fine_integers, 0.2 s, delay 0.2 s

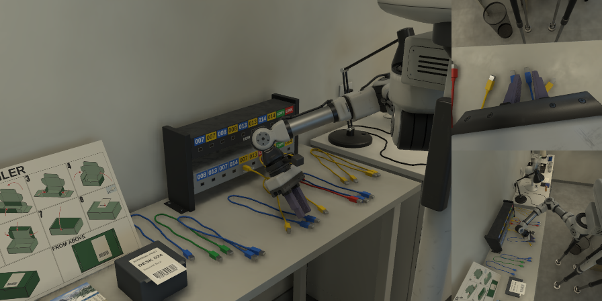R 562 -41 806, -56 -13 -82, -22 97 0, 24. Camera -183 848 1457, 71 -60 -38, -65 -76 -3
56231,-4102,80633,2830,-25188,942,2395

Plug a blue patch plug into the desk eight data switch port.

56163,-4040,78852,2827,-25186,942,2395
